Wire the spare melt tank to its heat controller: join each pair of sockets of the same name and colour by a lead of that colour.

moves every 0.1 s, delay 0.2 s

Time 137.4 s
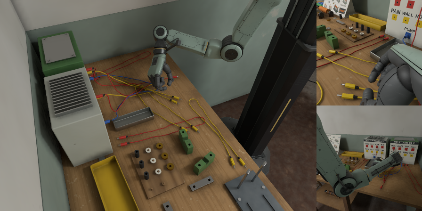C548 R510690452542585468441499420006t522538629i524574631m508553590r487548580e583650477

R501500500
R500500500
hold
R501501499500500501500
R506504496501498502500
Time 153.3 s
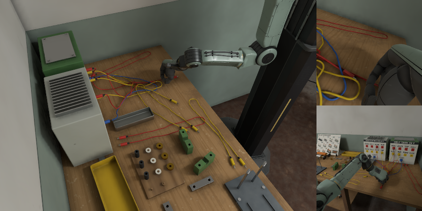C548 R504700476471595491469500595000t522547628i525563630m508552582r487550574e618653473

R495503510
R492501515t501503498i501496498
R491501517t501506497i501493496m500501499r500500499
R492499514t501505498i501495497m500501500
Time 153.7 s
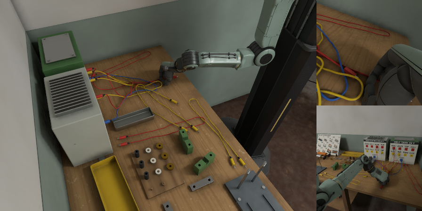C548 R503704478472596491469500595000t522547628i525563630m508552582r487550574e616653472

R496495507t500501499i500501499m500500503r500499502
R499495499500501500500t500499501i499505501m500498505r500499506
R501497493500503501500t500494501i499509501m500499505r500499506
R501499491500504501500t500491501i498511501m500499504r500500504
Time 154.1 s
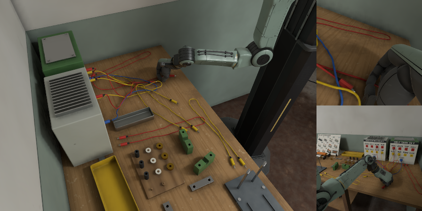C548 R500703484472596491469500595000t522547628i525562630m508553583r487549573e614654472

R501500492500505500500i499508500m500500503
R501501492500505500500m500501502
R501501491500504500500
R499502493500503499500
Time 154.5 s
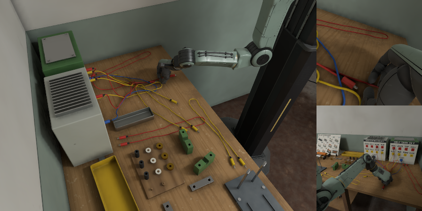C548 R500702481471595492475500597004t522540629i524573631m508551588r487549579e613654472

R495502495
R492502497
R490502498500500500500
R489502498
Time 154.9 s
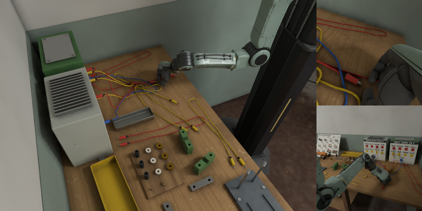C548 R499703477471596494479500598006t522538629i524574630m508552589r487549579e610654471

R489502498
R489502498i500501501
R489502498
R491502498t501500500
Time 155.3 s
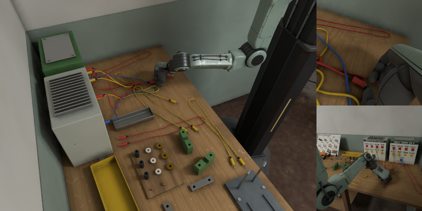C548 R495703477471596494480500598006t522538629i524574630m508552589r487549579e606654470

hold
Ri500501502
Ri499501502
hold
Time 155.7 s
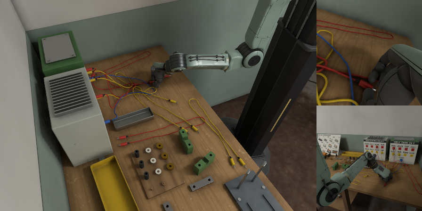C548 R492703476471596494480500598006t522538629i524574630m508552589r487549579e602653469

hold
hold
hold
Rt500504500i500497501
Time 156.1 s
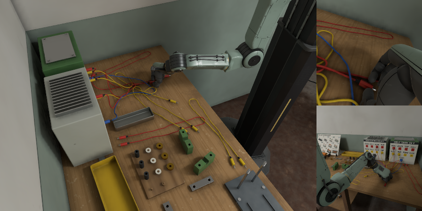C548 R492703476471595494480500598006t522538629i524574630m508552589r487549579e602653469

Rt500505500i501495500
hold
Rt500503500i500500499
R500503499t500500499i500498499
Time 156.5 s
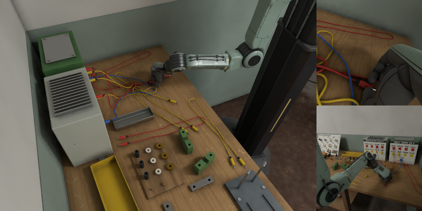C548 R492703476471595494480500598002t522541629i524572631m508552589r487549579e602654469

Rt501504498i501494498m500500497r500500498
Rt501507496i502490497m500499496r500500496
Rt501508496i502490496
Rt501509496m500500496r500500497
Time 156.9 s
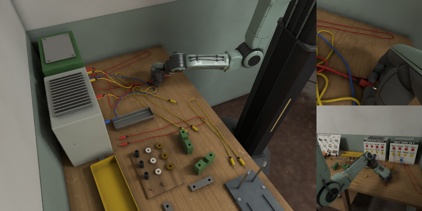C548 R491703476471595494480500598000t522543628i525569630m508552588r487549578e602654469

Ri501491496m500500496r500500497
Rm500500496r500500497
Ri501490496m500500496r500500497
Rm500500496r500501497
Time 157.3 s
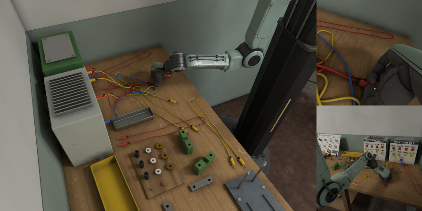C548 R492703476471595494480500598000t522544628i525569630m508552583r487549574e602654469

R501503499
Rt501509496i502490495m500501497r500501497e501496500
R501504499e501491500
Re500488500
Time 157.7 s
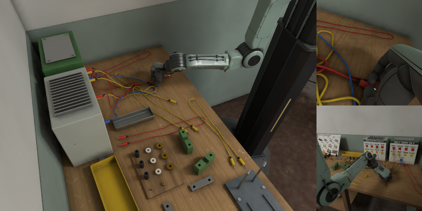C548 R491703476471595494480500598000t522544628i524569630m508552579r487550571e602653469

Rm500501499r500502498e500485500
Re500483500
Re499481500
Re499481500
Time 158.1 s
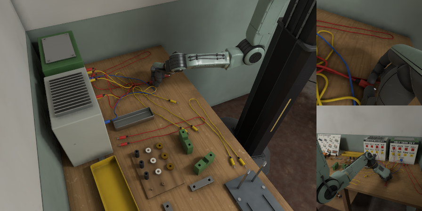C548 R492703476471595494480500598000t522544628i525569630m508553576r487551568e602648469

Re498481500
Re498482500
Re498484500
R500503499e498487500
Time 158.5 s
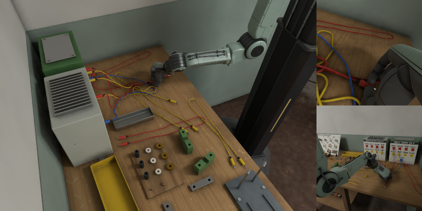C548 R492703476471595494480500598000t522544628i525569630m508554576r487552567e602640469

Re498490500
hold
hold
hold
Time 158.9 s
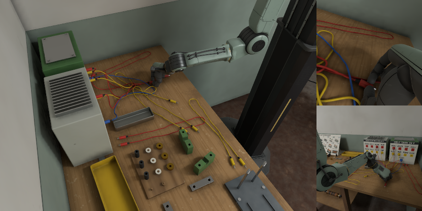C548 R491703476471596494480500598000t522544628i525569630m508554576r487552567e601634469

hold
R502497499499502500500
R505492497499505500500
R510489495500510500500
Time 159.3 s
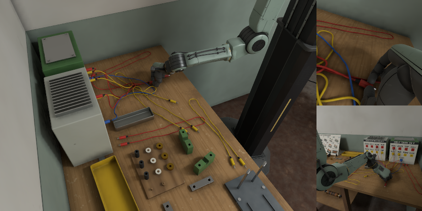C548 R491703476471595494480500598000t522544628i525569630m508554576r487552567e601634469

R515490494500514501500
R518493493500517501500
R519496492500518500500
R519498492500518500500
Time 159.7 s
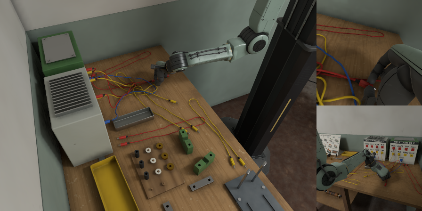C548 R496699474469595498494500600000t522544628i525569631m508554576r487552567e601634469

R520499492500518500500
R520499492500518500500
R520499492500518500500
R520500492500517500500
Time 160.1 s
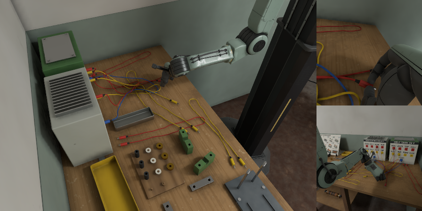C548 R504698471469595507521500598000t522544628i525568631m508554576r487552567e599634467

R517501493500515500500
R512508495500511500500
R507515497500506499500
R503513499500503499500
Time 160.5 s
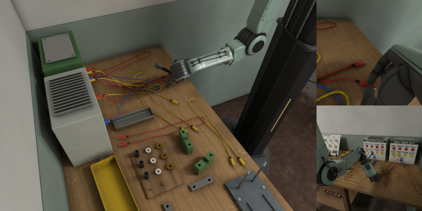C548 R513698468470594515545500589000t522544628i525568631m508554576r487552567e597633466

R500508500
R500504500
hold
hold
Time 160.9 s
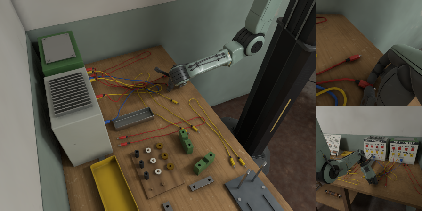C548 R514703467472594517551500586000t522544628i525568631m508554576r487552567e595633465

Rt501508496i501492496
Rt500503499i500497499
Rt500499500i500501500
hold
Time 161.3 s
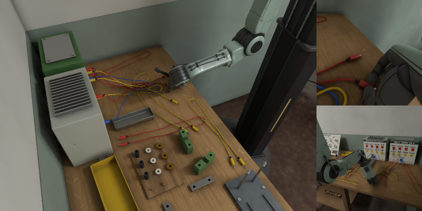C548 R515703467472594517551500586000t522544628i524569631m508554576r487552567e595633465

Rt500499500i500501500
Rt500499500i500501500
Rt500497500i500504500
Rt500494500i499507500m500499504r500498504
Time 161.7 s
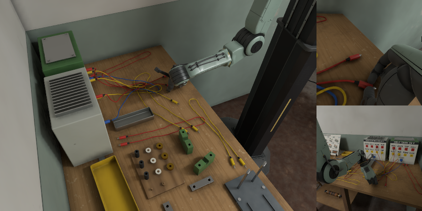C548 R515703467472594517551500586000t522542628i524570631m508554576r487552567e595633465

Rt500493500m500499508r500497507
Rt500497500i499502500m500498509r500497509
Rt500500501m499500507r500499507
Rm499500505r500500505
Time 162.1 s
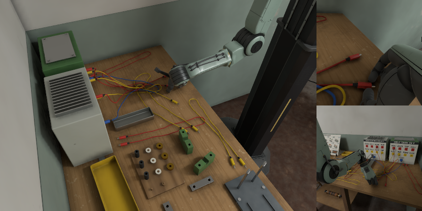C548 R515703467472594517551500586008t522537628i524576631m508553580r487550571e595633465

Rt500501500m500501504r500500503
hold
Rr500500501
R500498500t500501500i500499500
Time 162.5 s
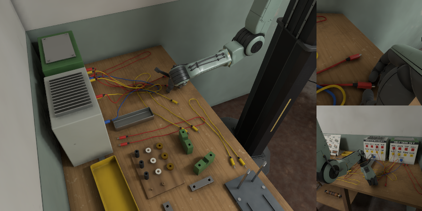C548 R515703467472594517551500586008t522537629i523576631m508552588r487549578e595633465

R500492500i500498499
R499485500500499500500t501503499i501496499m500500498r500500498
R495483501500494500500t500499500i500499500m500500501r500500501
R491485502500489500500t500502499i500498499m500500499r500500499
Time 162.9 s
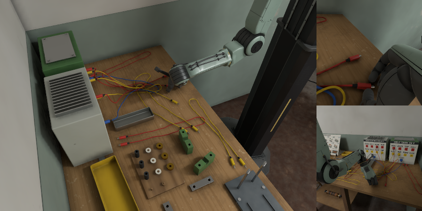C548 R515702467472594517551500586007t522537629i524575631m508553589r487549579e595633465

R489488503500486500500t500500501i500502501m500500501r500500501
R487491503500483500500
R486492503500482501500
R487493504500482501500
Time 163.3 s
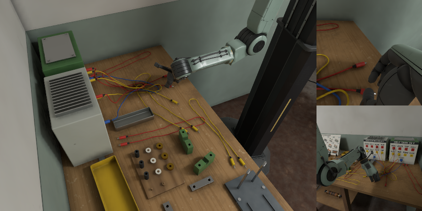C548 R511695468470595512537500593005t522539628i524573630m508553589r487549579e598633466

R487492504501482501500
R487492503501483500500
R487493502500483500500
R488495502500482501500
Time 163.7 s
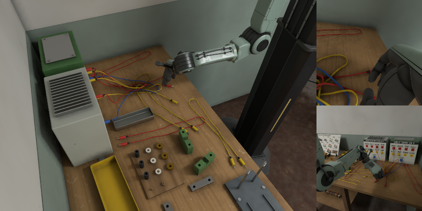C548 R504691469468595502507500600006t522539629i524575631m508553589r487549579e605634469

R491496502500482501500
R493496502500482501500
R494497502500482501500
R494498502499483501500
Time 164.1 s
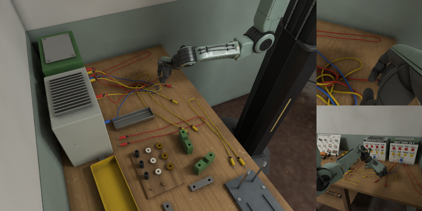C548 R500689470468595494483500598006t522539629i524575631m508553589r487549579e609634471

R494498501499483501500
R493497501500482501500
R493497501500482501500
R494498501499483501500
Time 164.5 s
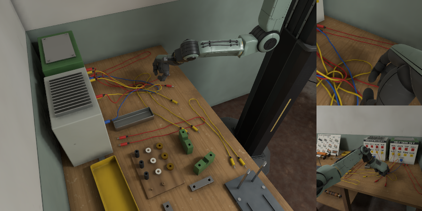C548 R496688470471594484453501588006t522539629i524575631m508553589r487549579e615634472

R493498501500483501500
R493497502500482501500
R493497502500482500500
R494498501500483500500
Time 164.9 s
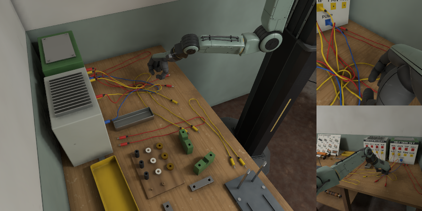C548 R494687470475594477434500575006t522539629i524575631m508553589r487549579e617634472

R496499501499483501500
R498499501498482501500
R500500501498482500500
R501501501498482500500
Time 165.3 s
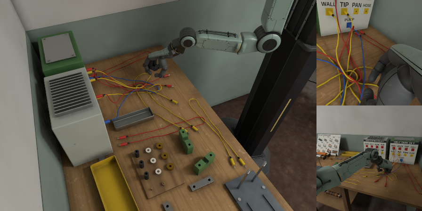C548 R492686470482594471416501554006t522539629i524575631m508553589r487549579e616634470

R501502501498482500500
R501502501498483500500
R501502501498483500500
R502502501498482500500
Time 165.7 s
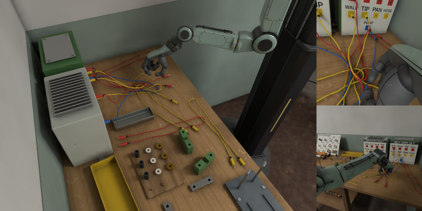C548 R492686470491593464404502528006t522539629i524575631m508553589r487549579e612634470

R501501501498482501500
R501501500498482500500
R501501500498482500500
R501502500498482500500
